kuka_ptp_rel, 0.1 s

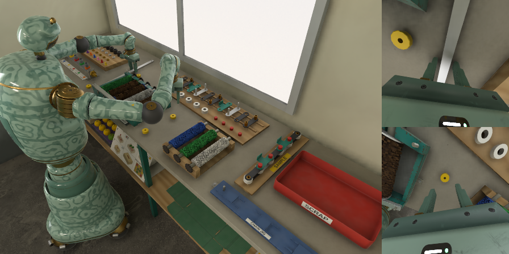R joints 86 51 -64 94 132 -133 -135, 531 -308 111, -1 1 -100, 70 -71 -1, 48. L joints 95 21 -96 37 -116 98 -8, 669 274 9, 0 -1 -100, -10 99 -1, 38. Torso joints 266. Base. Camera -142 -1180 888, 51 56 -66, 73 -68 -2

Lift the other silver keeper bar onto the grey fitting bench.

R: PTP_REL {A1 0.00, A2 0.06, A3 0.01, A4 0.10, A5 0.02, A6 0.01, A7 0.03}
L: PTP_REL {A1 1.62, A2 0.45, A3 -0.43, A4 0.93, A5 -0.02, A6 1.62, A7 -0.30}
